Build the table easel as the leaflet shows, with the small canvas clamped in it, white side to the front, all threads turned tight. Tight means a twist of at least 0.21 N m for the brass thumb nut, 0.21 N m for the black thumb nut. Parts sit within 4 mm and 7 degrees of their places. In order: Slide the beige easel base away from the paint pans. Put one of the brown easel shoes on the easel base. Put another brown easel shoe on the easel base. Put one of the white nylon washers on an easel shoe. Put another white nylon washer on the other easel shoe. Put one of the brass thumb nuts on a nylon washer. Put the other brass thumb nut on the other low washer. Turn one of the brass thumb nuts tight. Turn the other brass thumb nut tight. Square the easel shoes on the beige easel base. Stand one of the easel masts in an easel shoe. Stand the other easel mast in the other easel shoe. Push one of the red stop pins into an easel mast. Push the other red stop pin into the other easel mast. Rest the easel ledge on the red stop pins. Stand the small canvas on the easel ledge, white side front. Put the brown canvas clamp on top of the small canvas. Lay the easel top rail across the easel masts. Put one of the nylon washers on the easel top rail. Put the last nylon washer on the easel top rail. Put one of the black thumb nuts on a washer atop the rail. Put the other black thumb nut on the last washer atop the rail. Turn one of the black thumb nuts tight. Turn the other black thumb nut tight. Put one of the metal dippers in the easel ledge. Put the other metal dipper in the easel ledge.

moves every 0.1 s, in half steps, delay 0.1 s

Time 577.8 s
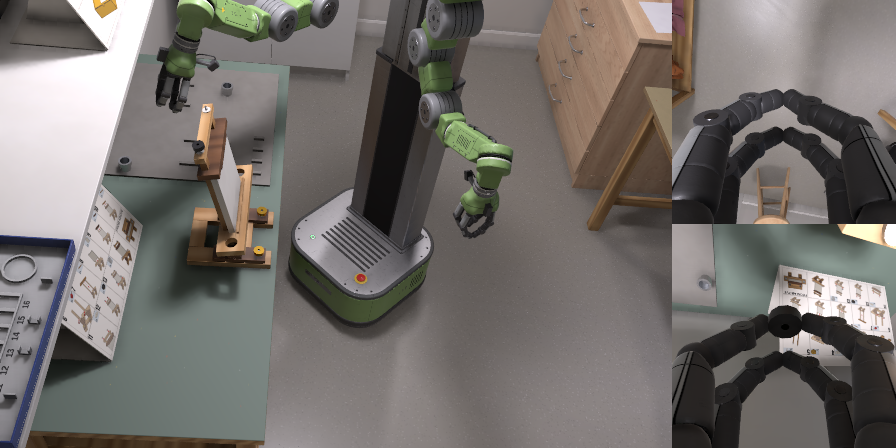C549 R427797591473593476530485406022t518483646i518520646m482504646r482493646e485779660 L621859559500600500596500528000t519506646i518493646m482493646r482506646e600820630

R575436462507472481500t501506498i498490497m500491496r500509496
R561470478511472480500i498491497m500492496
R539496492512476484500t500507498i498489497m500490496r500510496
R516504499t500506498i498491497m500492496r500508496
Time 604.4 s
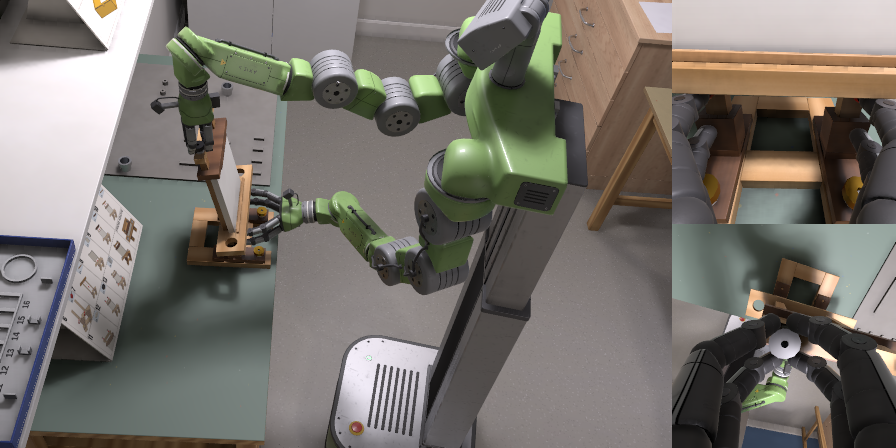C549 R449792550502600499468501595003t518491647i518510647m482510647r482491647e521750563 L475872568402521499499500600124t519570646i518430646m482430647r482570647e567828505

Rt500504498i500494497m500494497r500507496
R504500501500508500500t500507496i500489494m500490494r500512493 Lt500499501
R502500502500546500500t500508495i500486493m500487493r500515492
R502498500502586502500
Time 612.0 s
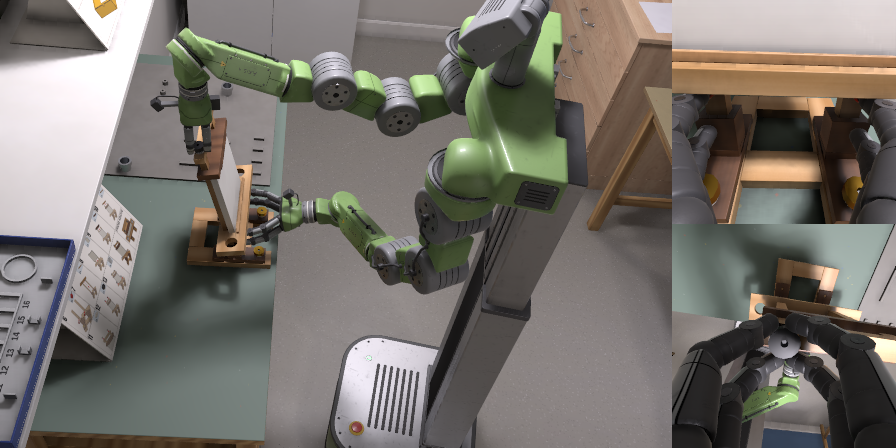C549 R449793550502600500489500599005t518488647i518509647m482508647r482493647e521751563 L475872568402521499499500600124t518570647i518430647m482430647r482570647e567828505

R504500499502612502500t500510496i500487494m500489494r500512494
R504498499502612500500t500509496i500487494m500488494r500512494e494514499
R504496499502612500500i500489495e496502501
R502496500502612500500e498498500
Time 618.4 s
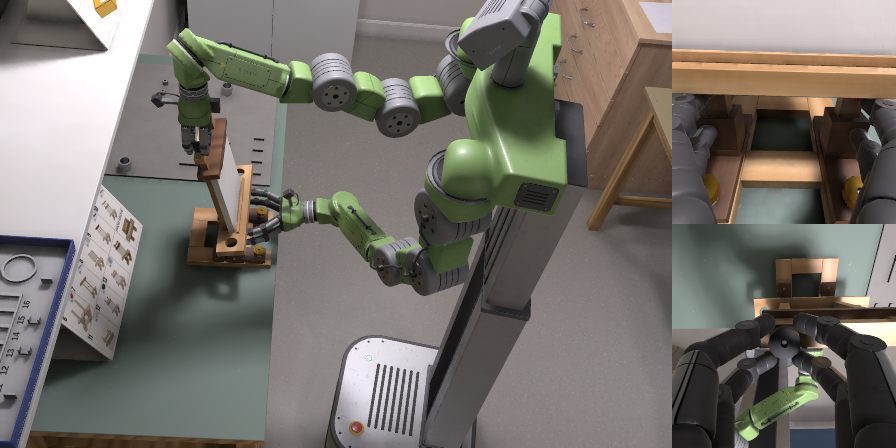C549 R449793550502600500489500599012t519487647i518515646m482513647r482486647e521752563 L475872568402521499499500600124t518570646i518430647m482430647r482570647e567829504

R504498499498474500500t500505500i500495500m500495500r500505500 Li500501500
Rt500505500m500495500r500505500 Lt500500501
R502498500500500500500t500505500i500495500m500495500r500505500
Rt500505500i500495500m500494500r500505500
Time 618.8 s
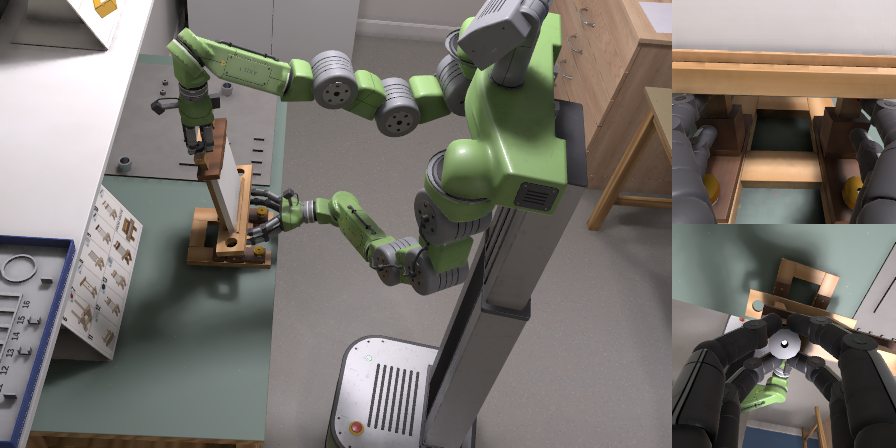C549 R449793550502600499468501595002t519492647i518510647m482509647r482491647e521750563 L475872568402521499499500600124t518570646i518430647m482430647r482570647e567829504

Ri500495500
R504500499500508500500t500504498i500496498m500494498r500505498
R504500499502546500500t500507497i500492497m500490496r500509496 Lt501500500
R504500499502586500500t500508496i500489495m500488494r500512495
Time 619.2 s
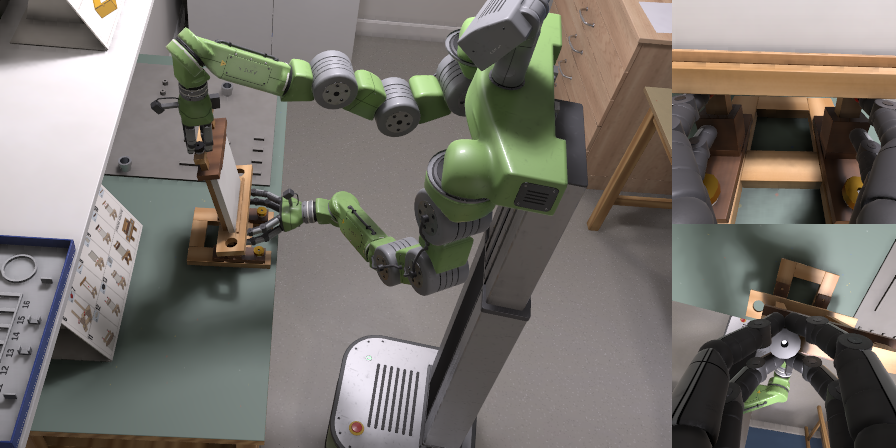C549 R449793550502600500474501596000t519494647i518508647m482507648r482493647e521750563 L475872568402521499499500600124t518570647i518430647m482430647r482570647e567829504

R502500500502608500500t499509496i500487495m500486493r500514494
R502498500502612500500t499508496i500489495
R504498499502612500500m500487494e494510499
R504498499504612499500m500488495r500511495
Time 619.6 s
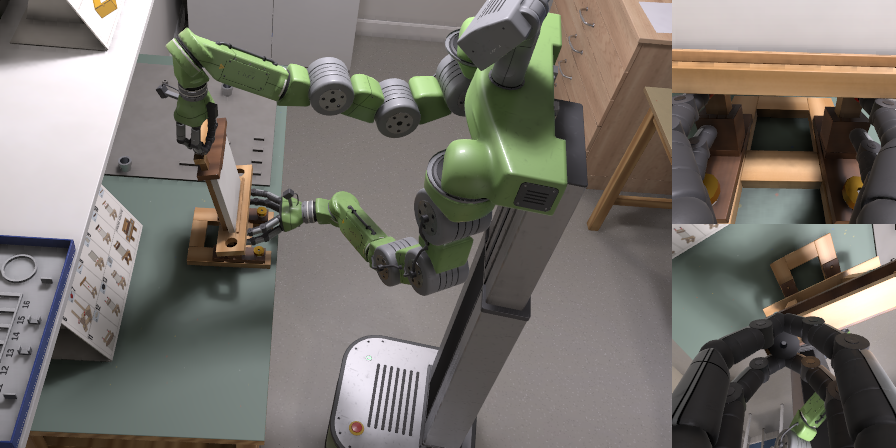C549 R449793550503600499548499588000t519496646i518504646m482505647r482496646e520754563 L475872568402521499499500600124t519570647i518430647m482430647r482570647e567829504

R504498499504612499500m500488494e498500500 Lt500499500
R504498499502612502500
R504498499502612500500e498502500
R504498499502612500500e498496500
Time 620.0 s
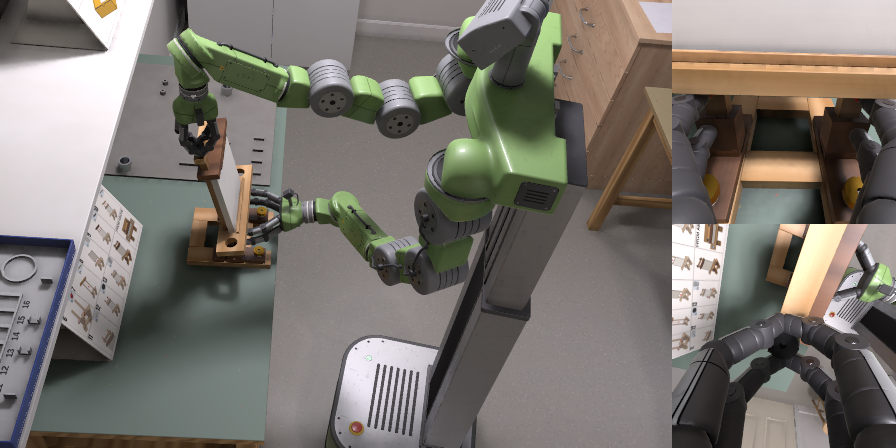C549 R449793550502600500597498525000t519496646i518503645m482505647r482497646e520756563 L475872568402521499499500600124t519570647i518430647m482430647r482570647e567828505

R502498500502612500500t499507497i500492497m500489495r500509495e498496500 Lt499500500
R504498499502612500500t499506498i500494498m500491496r500507497e498500500
R504496499502612500500t499507497m500490495r500507496e498498500
R502498498502612500500i500495498m500490495e498500500
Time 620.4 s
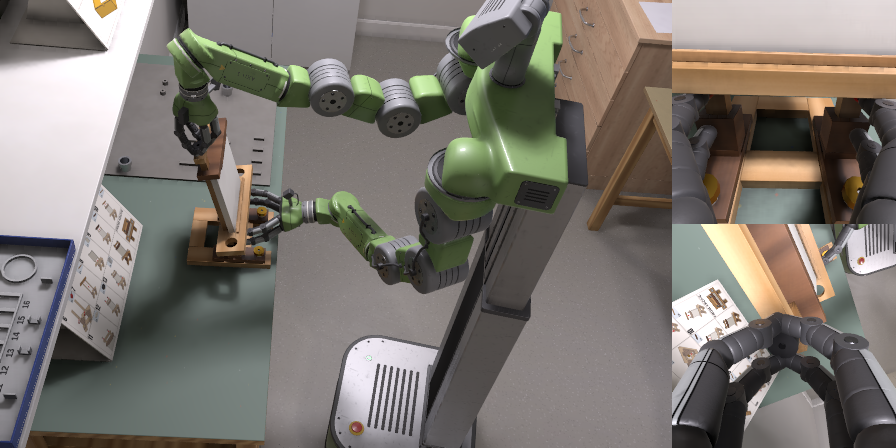C549 R449793550502600500585498447000t519495647i518502644m482505647r482498646e520755563 L475872568402521499499500600124t518570647i518430647m482430647r482570647e567828505

R502498498502612500500e498500502
R504498499500614500500e498502502
R504498499500614502500e500504502 Li500501500
R502498500502614502500t499509496i500494498m500489495r500508496e500504502
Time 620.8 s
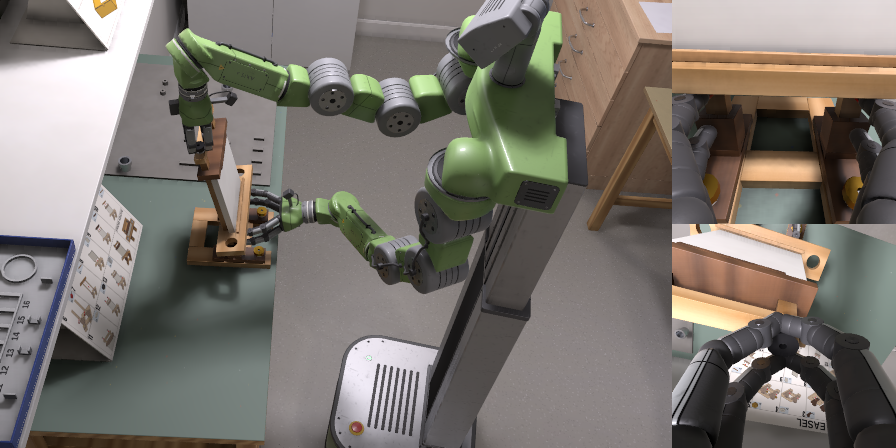C549 R449793550503600500520499402000t519495647i518503644m482505647r482497646e520755563 L475872568402521499499500600124t518570646i518430647m482430647r482570647e567828505

R502498500502612502500t499508496m500490495r500507496e498504500 Lt501500500
R502498500502612502500m500489495r500509495e498506500
R502498500502612502500i500493497e498506500
R502498500502614502500t499508496i500492496m500489494e498504500
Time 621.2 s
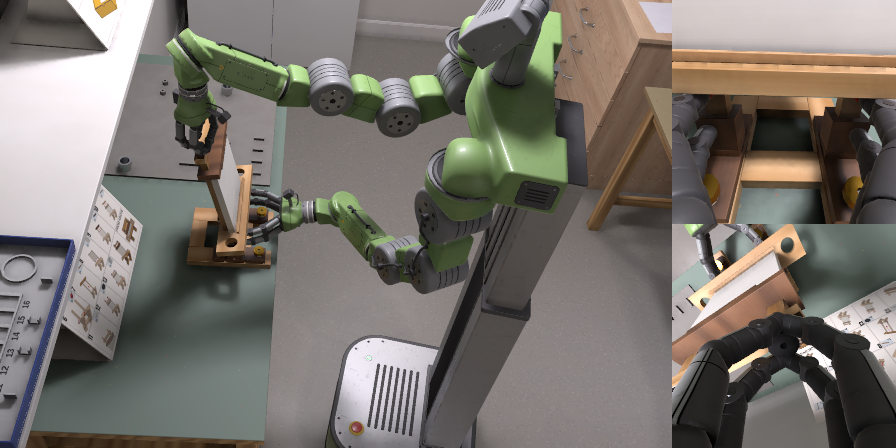C549 R449793550503600500442501418000t520496646i518503645m482504647r482497646e520755563 L475872568402521499499500600124t519570646i518430646m482430647r482570647e567828505

R504498499502612502500e498504500
R504498499502612500500t499509496i500491496m500489494r500510495e498502500
R504496499502612500500i500490496m500488494e498502500
R504496499504612499500t499510496m500487494r500511495e498502500
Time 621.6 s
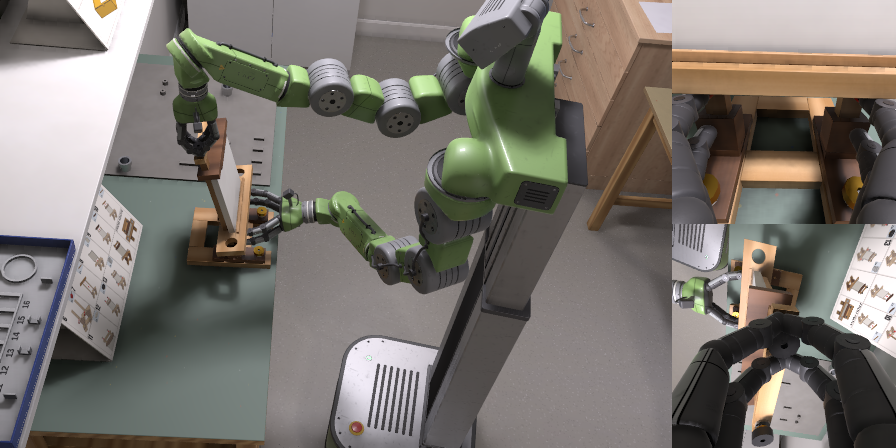C549 R449793550503600499401503487000t520496646i518504645m482504646r482498646e520755563 L475872568402521499499500600124t519570646i518430646m482430647r482570647e567828505

R504498499504612499500i500489495r500511494e498504500
R504498499502606502500t499508496i500492496m500489495r500508496 Lt499500500
R502498500500574502500t499503497i500496497m500494496r500503497
R502498500500536500500t499494499i500505500m500504499r500492501
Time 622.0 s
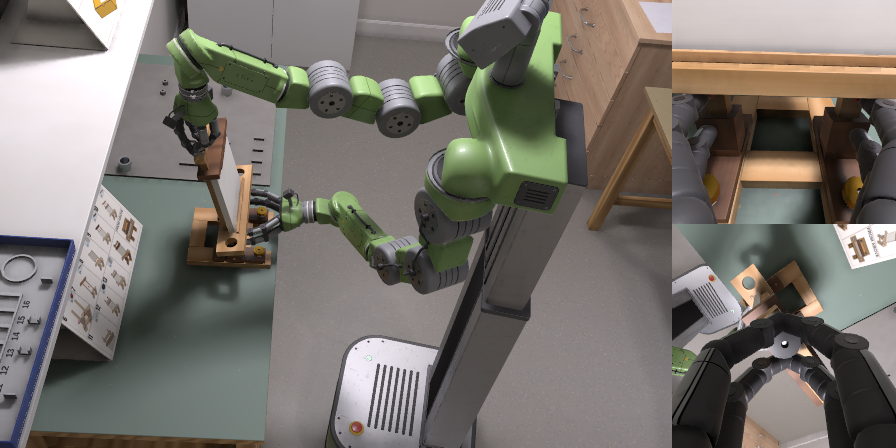C549 R449793550502600500419502559000t520497647i518504646m482504646r482499645e519756563 L475872568402521499499500600124t518570646i518430646m482430647r482570647e567828505

R504496499500512500500t499488500i500512501m500511500r500486502
Rt499487501i500514501m500513501r500484503
Rt499489501i500513501m500513502r500485503 Lt500500501i500500501
Rt500496500i500507500m500506501r500492501
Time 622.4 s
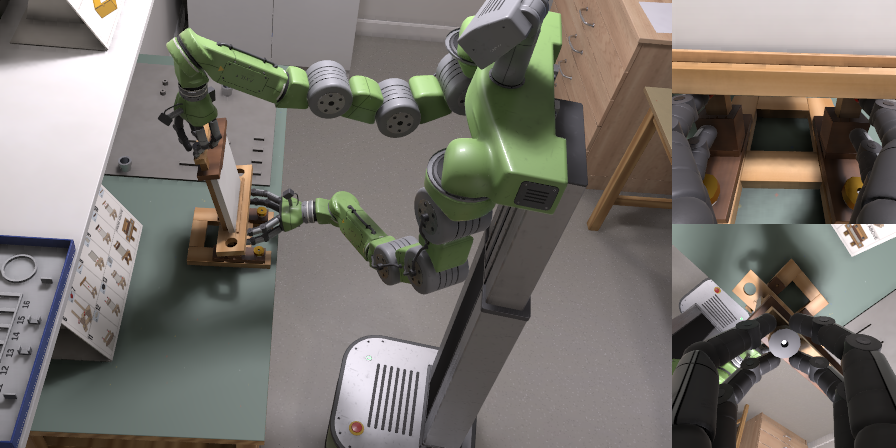C549 R449793550503600500425502566013t519485647i518514646m482514646r482486646e519756563 L475872568402521499499500600124t518570646i518430646m482430647r482570647e567828505

R502500500i500501500m500501500r500498500
Rt500502500r500501500
R502502500498494502500r500502500
R504502501498456502500 Li500501500
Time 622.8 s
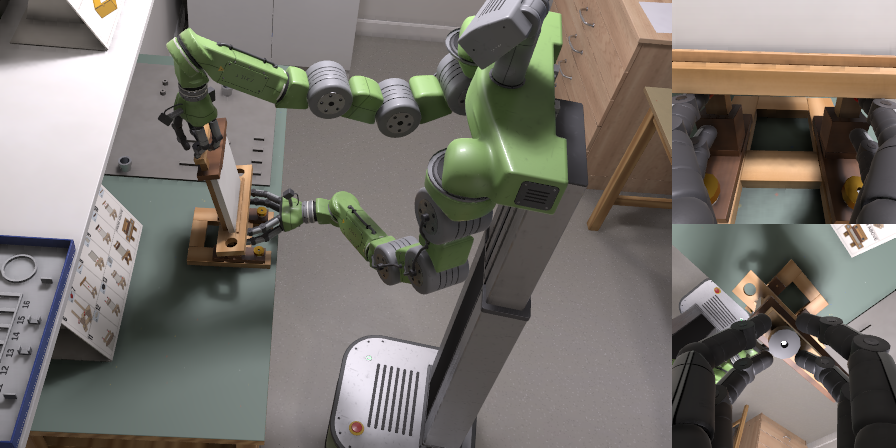C549 R449793550502600500425502566018t519483647i518517646m482517647r482482647e519757563 L475872568402521499499500600124t518570647i518430647m482430647r482570647e567828505

R504500501498412500500 Lt501500499i500501499
R504498499498390500500
R504498499498388500500
R504498499498388500500
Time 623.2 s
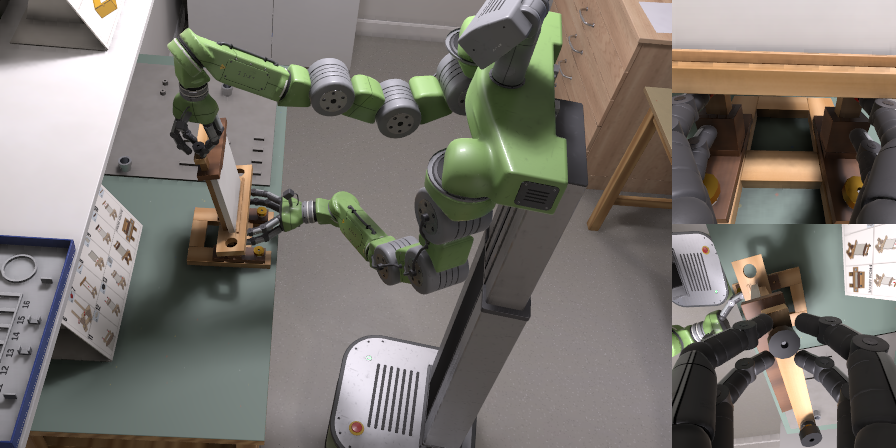C549 R449793550502600499401502510017t518484647i518517646m482517646r482483647e520755563 L475872568402521499499500600124t519570646i518430646m482430647r482570647e567828505

R504498497498386500500e500490502
R504498499498388502500e498502500
R504498499498388502500e498504500
R502498500498386500500e496500501 Li500500501
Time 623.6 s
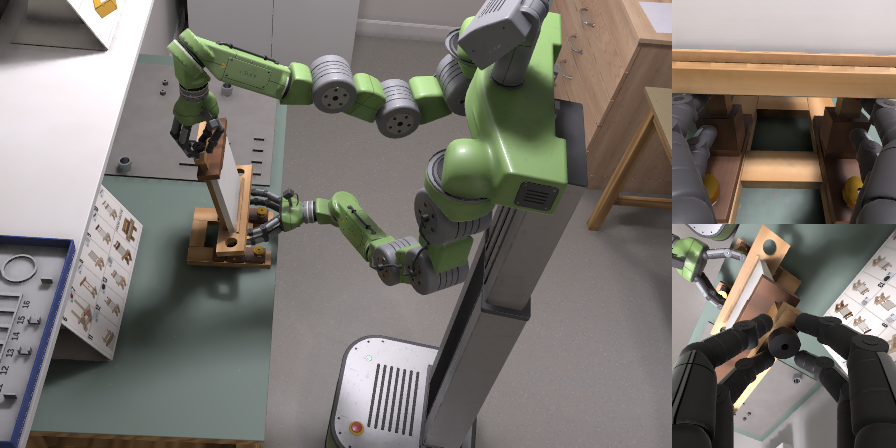C549 R449793550502600499425501434017t518484647i518517646m482517646r482483647e521753563 L475872568402521499499500600124t519570646i518430646m482430647r482570647e567828505

R502500500498386500500e496498501 Lt500499500
R502498500498386500500e498498500
R504498499498386500500e498500500 Lt499499500
R504498499498388500500e498502500
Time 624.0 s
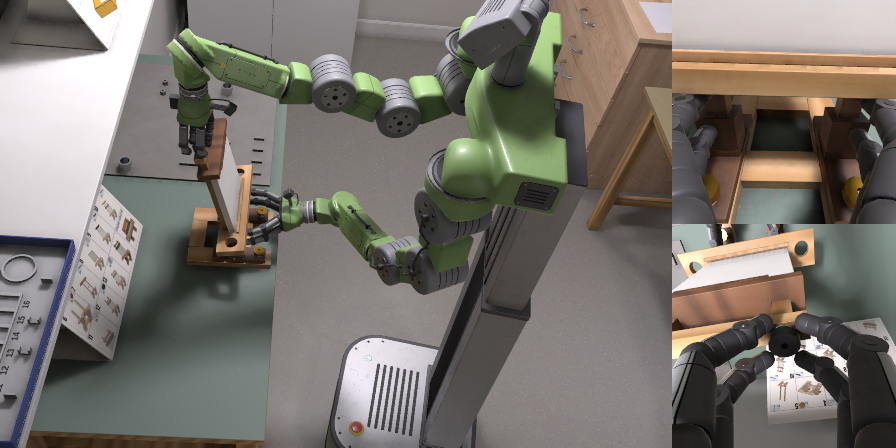C549 R449793550502600499498499400017t518484647i518517646m482517646r482483647e521753563 L475872568402521499499500600124t519570646i518430647m482430647r482570647e567828505

R504500499498388502500e498502500
R504500499498386502500e498500500
R504498499498386500500e498500500 Lt500500501
R504498499498388500500e496500501
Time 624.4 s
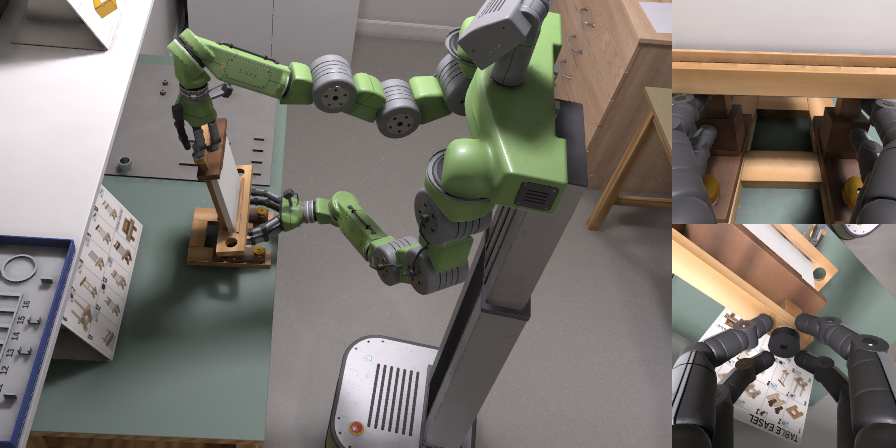C549 R449793550502600499572498430017t518484647i518517646m482517646r482483647e521753563 L475872568402521499499500600123t518569646i518430647m482430647r482570647e567828505

R502498500498388500500e498502500 Lt500501501
R502500500498386502500e498502500
R504498499498386502500e500500500
R504500499498388500500e498500500
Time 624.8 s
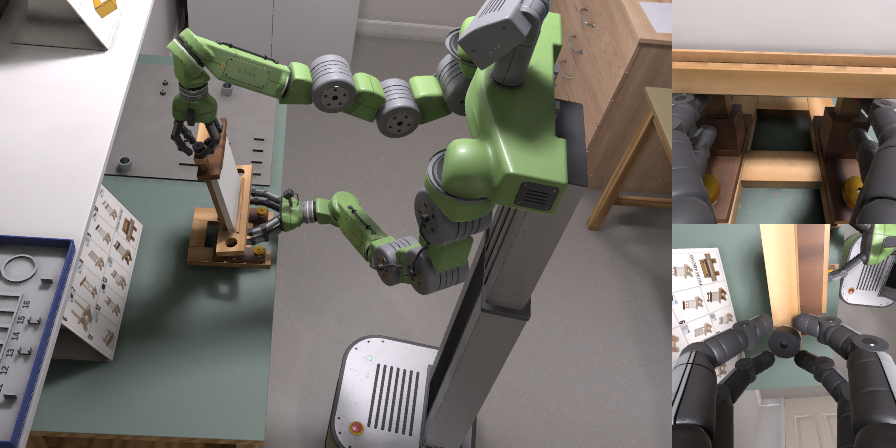C549 R449793550502600499600498505017t518484647i518517646m482517646r482483647e521753563 L475872568402521499499500600124t518570647i518430647m482430647r482570647e567828504

R504498499498388500500e496500501 Lt501500499i500500499
R502498500498388502500e498502500
R502500500498386502500e498502500
R504498499498386500500e498500500
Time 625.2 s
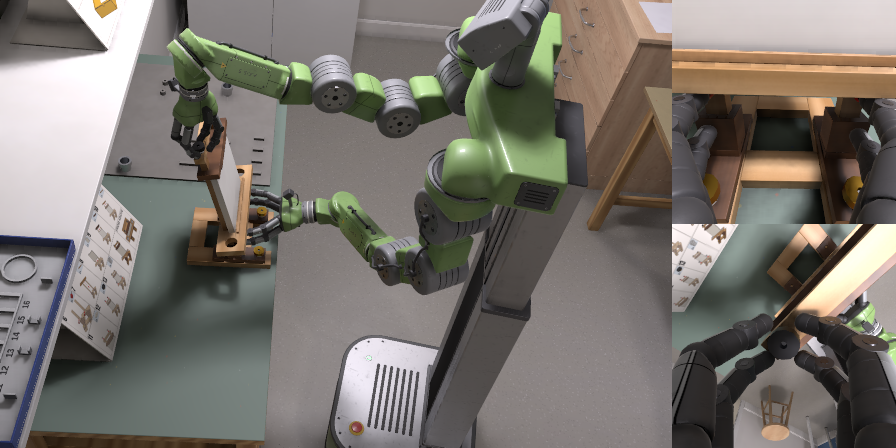C549 R449793550502600499565499576017t518484647i518517646m482517646r482483647e521753563 L475872568402521499499500600124t519570647i518430646m482430647r482570647e567828504

R504498499498386500500t500503500i500498500m500497500r500504500e498498502
R504498499498386500500t500505500i500496500m500495500r500506500
R504498499498394500500t500505500i500495500e500492502 Li500500501
R504498499498432500500t500505500i500495500m500495500r500506499
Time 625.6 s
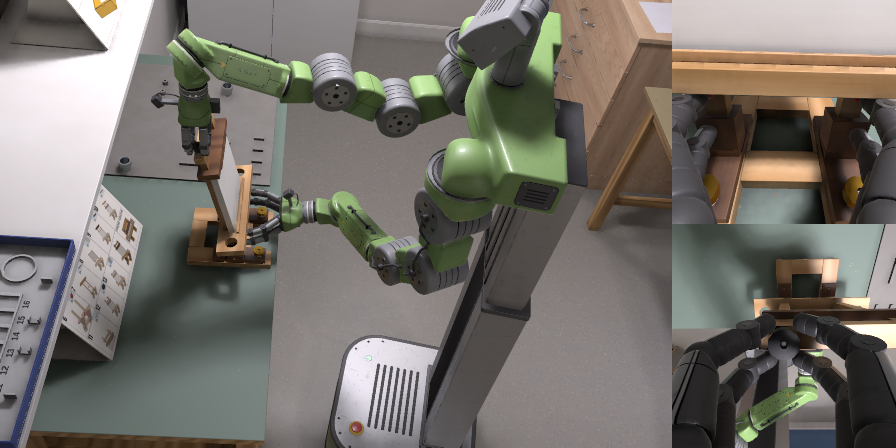C549 R449793550502600500488501599012t518487647i518515646m482514647r482487647e521751563 L475872568402521499499500600124t519570646i518430646m482430647r482570647e567828505

Rt500505500i500495500m500495500r500506500 Lt499500500
Rt500505500i500495500m500495500r500506500
Rt500506500i500495500m500495500r500505500
Ri500498500m500494499r500500499
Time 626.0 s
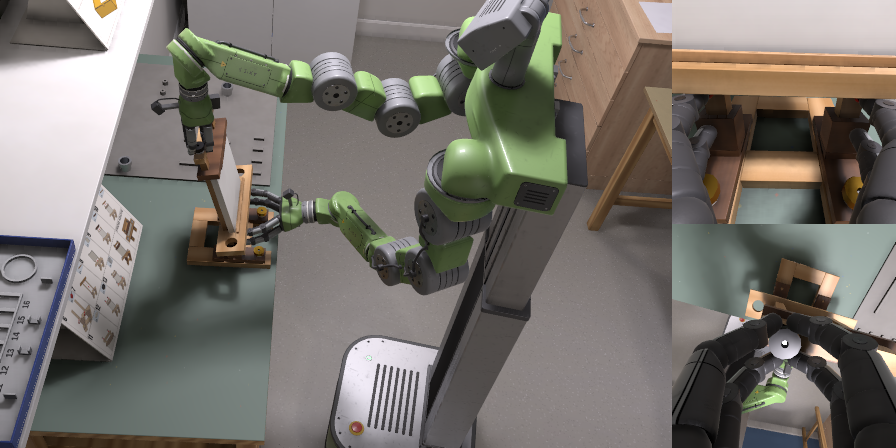C549 R449793550502600499469501595002t519492647i518510647m482510647r482492647e521751563 L475872568402521499499500600124t518570646i518430647m482430647r482570647e567828504

Rt500503498i500497498m500496498r500505497 Lt500499500
Rt500505497i500492496m500492496r500510496
R502500500500506500500t500506496i500490495m500490495r500512495 Li500501500
R502498500500542500500i500491496m500491496
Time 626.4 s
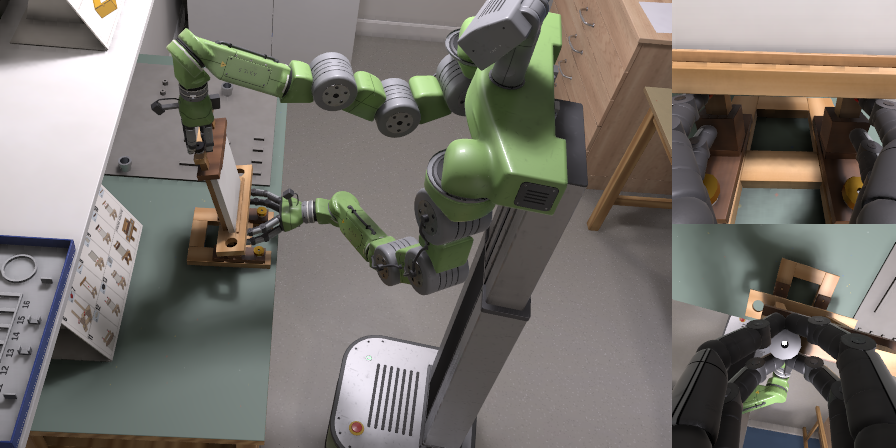C549 R449793550502600499469501595000t519495646i518508646m482507646r482493646e521751563 L475872568402521499499500600124t518570646i518430647m482430647r482570647e567828505

R504498499502584500500
R504498499502604502500t499506498i500491497m500491496r500510496
R504498499502608500500t499505498i500492497m500490496 Lt501500501
R502496500502608500500t499506497i500491496m500490495r500511495e494506501
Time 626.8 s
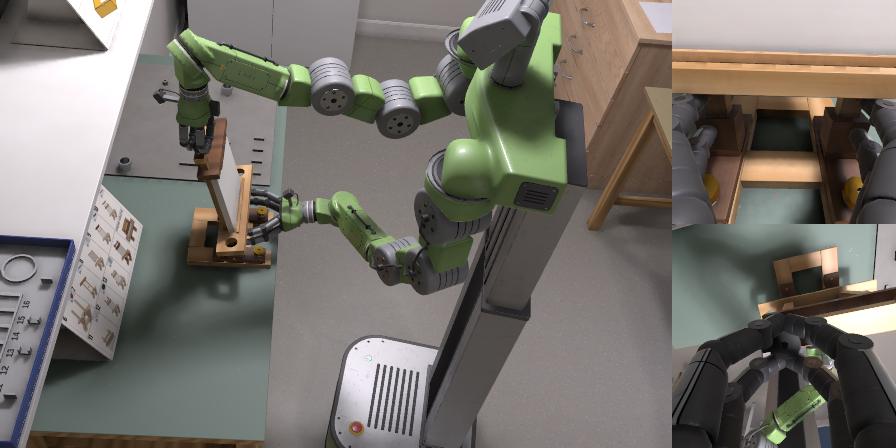C549 R449794550502600499527500596000t519496646i518505645m482506646r482496646e520755563 L475872568402521499499500600124t518570646i518430647m482430647r482570647e567828504

R502496500502608500500t500508496i500490495m500488495r500512494e498498500
R504496499502608500500e500496500
R504496499502608500500
R504496499502608500500e496502501
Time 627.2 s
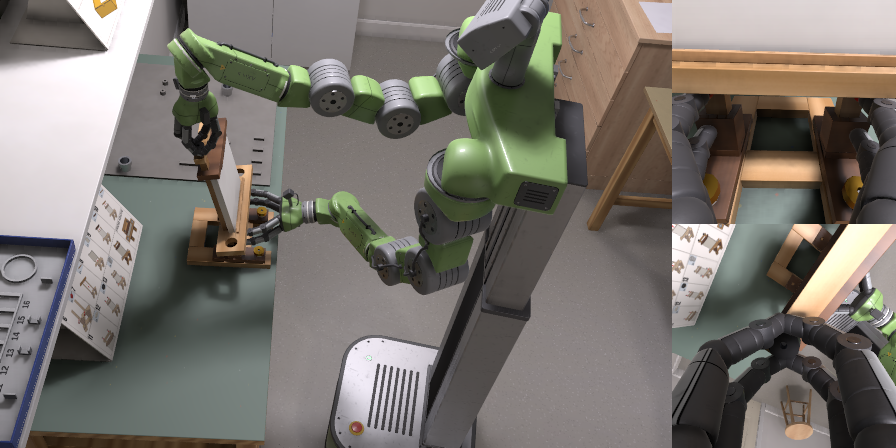C549 R449794550502600499587499549000t519497645i518504644m482505646r482498646e520756563 L475872568402521499499500600124t519570647i518430647m482430647r482570647e567828504

R504498499502608500500e498496500
R504498499502608500500t499506498i500493498m500491496r500508496e498494500 Lt500500499
R504498497502608498500t499505498i500495499m500493497r500506497e496496501
R504498499502608498500i500496499e496500501
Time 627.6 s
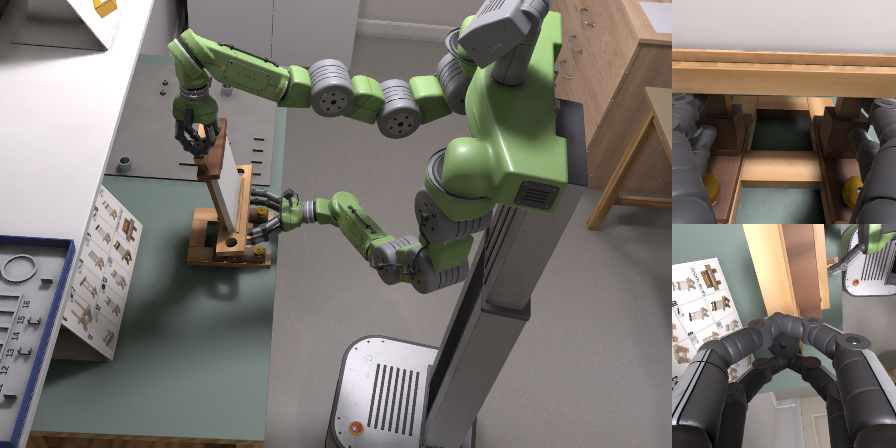C549 R449793550502600500596498473000t520495646i518503644m482505646r482499645e520756563 L475872568402521499499500600123t519570647i518430647m482430647r482570647e567828505

R502498500502608500500e496502503
R502498500500608500500e498502502
R504498499500608500500e498502502
R504498499500610500500e498504502
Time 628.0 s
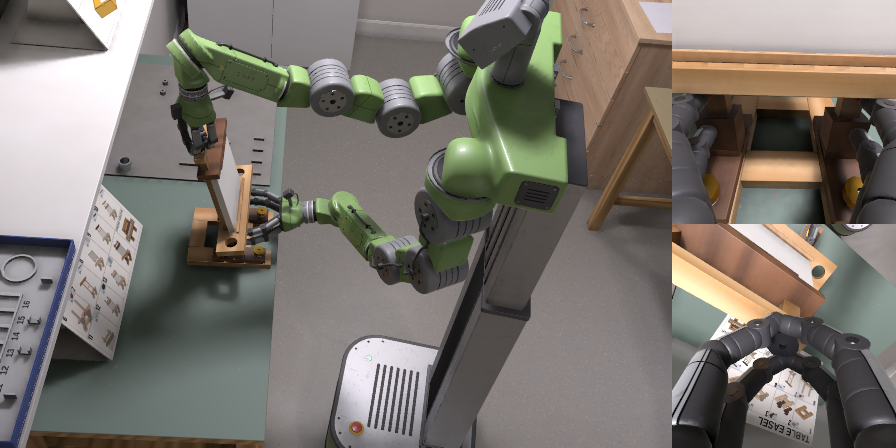C549 R449793550502600499549498413000t520494647i518502644m482505646r482499645e520755563 L475872568402521499499500600124t519570646i518430647m482430647r482570647e567828505

R502498500502608500500e498504500 Lt499500501
R502498500502608502500e498504500
R502498500502608502500e500504502
R504498499502610502500e500504502
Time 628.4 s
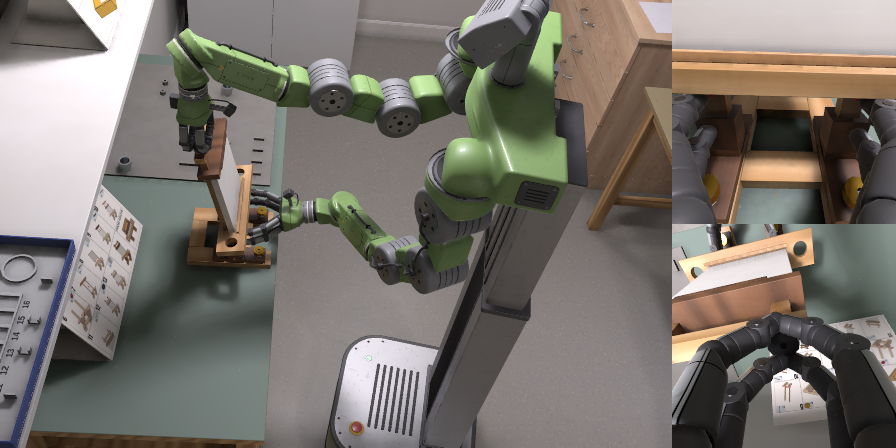C549 R449793550502600500473500404000t520494647i518502644m482506646r482499645e520755563 L475872568402521499499500600124t518570647i518430647m482430647r482570647e567828505

R504498499502610500500e500502502
R502498500502608500500i500496499m500492496e498504500
R502498500502600502500e498506502
R502498500502566502500i500495498m500490495r500505497
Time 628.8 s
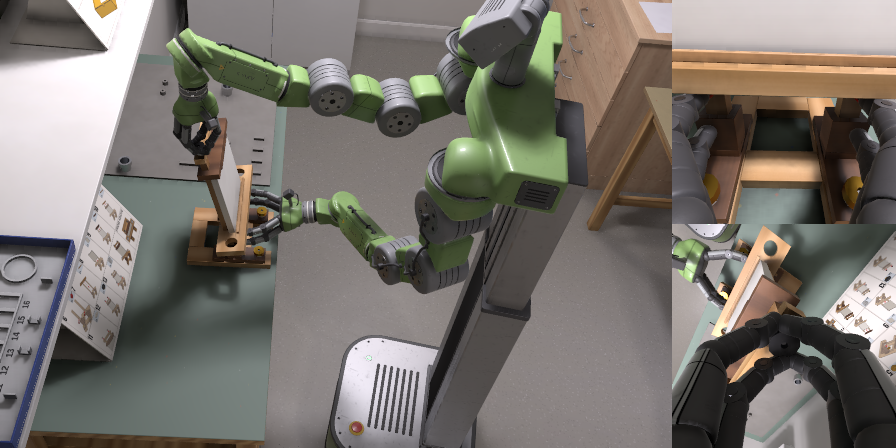C549 R449793550503600499413502450000t520492648i518502644m482507647r482501644e520755563 L475872568402521499499500600124t518570647i518430647m482430647r482570647e567828505

Rt499511495i500494498m500487494r500506497
Rt499512495i500493497m500485494r500507497 Lt501500499
Rt499513494m500484493
Rt499512494r500507497
Rt499508496i500498499m500490495r500501499
Rt499499498i500507501m500500497r500490501
